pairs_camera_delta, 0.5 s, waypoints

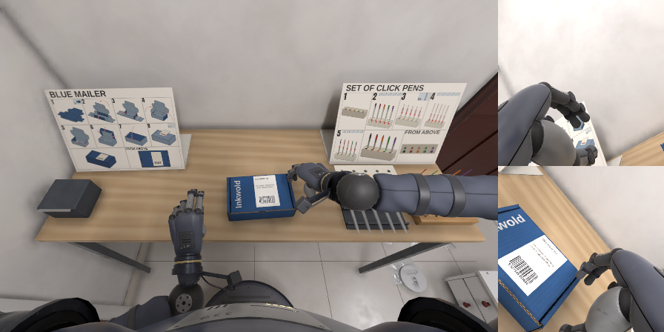R 148 69 607, -4 51 86, -36 -81 47, 62, tips 15 8 125, 24 86 125, 6 85 125, -10 40 66, -21 39 60. L -133 98 553, -8 -44 89, 4 89 45, 31, tips 15 -24 124, 24 -70 125, 6 -70 125, -10 -40 66, -21 -39 59. Base. Head 0 54. Camera 670, 0 -58 -81

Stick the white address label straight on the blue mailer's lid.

R: position x=+90 y=-2 z=-11 rotation rx=+4.6 ry=-6.0 rz=-5.1 grip=-1 thumb thumb_x=+0 thumb_y=+0 thumb_z=+0 middle middle_x=+0 middle_y=+0 middle_z=+0 ring ring_x=-1 ring_y=+0 ring_z=+0 little little_x=+1 little_y=+0 little_z=+0 | L: position x=-1 y=+0 z=+1 rotation rx=+0.0 ry=+0.0 rz=-0.1 grip=-1 thumb thumb_x=+0 thumb_y=+0 thumb_z=+0 index index_x=+0 index_y=+0 index_z=+0 middle middle_x=+0 middle_y=+0 middle_z=+0 ring ring_x=+0 ring_y=+0 ring_z=+0 little little_x=+0 little_y=+0 little_z=-1 | base forward=+0 left=+0 turn_left=+0.0
